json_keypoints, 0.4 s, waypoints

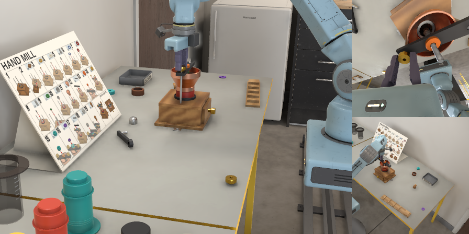R 558 44 950, -1 0 -100, -25 -97 0, 24. Base. Camera 230 1432 1312, 23 -91 -35, -97 -25 2
{"arm": {"points": [558.6, 43.5, 1069.7, 563.2, 65.4, 949.7, 552.3, 22.6, 949.6]}, "base": [0.0, 0.0, 0.000]}

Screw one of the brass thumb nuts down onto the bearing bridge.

{"arm": {"points": [550.8, 50.4, 1068.6, 566.0, 59.3, 948.5, 534.2, 41.3, 948.7]}, "base": [0.0, -0.2, 0.000]}
